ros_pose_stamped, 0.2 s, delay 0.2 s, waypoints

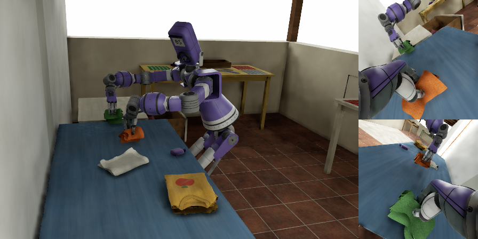R 573 -156 890, -1 -1 -100, 0 100 -1, 11, tips 17 36 123, 20 62 125, 4 62 125, -13 59 122. L 503 221 891, 0 1 -100, -14 99 1, 14, tips 17 -34 124, 22 -63 126, 5 -62 125, -13 -58 122. Base. Camera 734 1923 1560, -27 -91 -32, -96 27 5
right_pose: {position: {x: 0.5727, y: -0.1561, z: 0.8904}, orientation: {x: -0.001, y: -1.000, z: 0.004, w: 0.004}}
right_gripper: {position: 0.0111}
right_thumb: {thumb_x: 0.0170, thumb_y: 0.0363, thumb_z: 0.1234}
right_index: {index_x: 0.0204, index_y: 0.0624, index_z: 0.1255}
right_middle: {middle_x: 0.0036, middle_y: 0.0624, middle_z: 0.1252}
right_ring: {ring_x: -0.0130, ring_y: 0.0591, ring_z: 0.1221}
left_pose: {position: {x: 0.5034, y: 0.2211, z: 0.8909}, orientation: {x: 0.068, y: -0.998, z: -0.003, w: 0.001}}
left_gripper: {position: 0.0136}
left_thumb: {thumb_x: 0.0175, thumb_y: -0.0341, thumb_z: 0.1238}
left_index: {index_x: 0.0217, index_y: -0.0633, index_z: 0.1256}
left_middle: {middle_x: 0.0046, middle_y: -0.0621, middle_z: 0.1255}
left_ring: {ring_x: -0.0128, ring_y: -0.0577, ring_z: 0.1215}
base: {forward: 0.0000, left: 0.0000, turn_left: 0.000}

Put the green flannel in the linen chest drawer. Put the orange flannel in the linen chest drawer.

right_pose: {position: {x: 0.5554, y: -0.1594, z: 0.9132}, orientation: {x: -0.002, y: -1.000, z: 0.000, w: 0.003}}
right_gripper: {position: 0.0000}
right_thumb: {thumb_x: 0.0184, thumb_y: 0.0625, thumb_z: 0.1118}
right_index: {index_x: 0.0200, index_y: 0.0448, index_z: 0.1185}
right_middle: {middle_x: 0.0045, middle_y: 0.0529, middle_z: 0.1215}
right_ring: {ring_x: -0.0126, ring_y: 0.0561, ring_z: 0.1211}
left_pose: {position: {x: 0.4957, y: 0.2183, z: 0.9135}, orientation: {x: 0.072, y: -0.997, z: 0.001, w: -0.001}}
left_gripper: {position: 0.0014}
left_thumb: {thumb_x: 0.0184, thumb_y: -0.0630, thumb_z: 0.1114}
left_index: {index_x: 0.0201, index_y: -0.0450, index_z: 0.1188}
left_middle: {middle_x: 0.0047, middle_y: -0.0523, middle_z: 0.1212}
left_ring: {ring_x: -0.0118, ring_y: -0.0547, ring_z: 0.1204}
base: {forward: -0.0002, left: -0.0001, turn_left: 0.000}
